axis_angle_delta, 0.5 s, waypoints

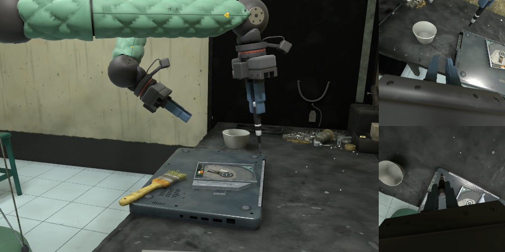R 1107 -40 144, 14 3 -99, 66 -75 7, 14. L 911 22 98, 81 11 -57, 14 -99 0, 16. Camera 1162 -847 292, -26 94 -24, 96 27 0

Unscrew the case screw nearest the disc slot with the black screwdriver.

right position: 0.1 0.2 -0.8; rotation: 0.35 0.50 0.79 0.3; gripper: 0.0
left position: 0.0 0.0 0.0; rotation: -0.45 0.06 0.89 0.1
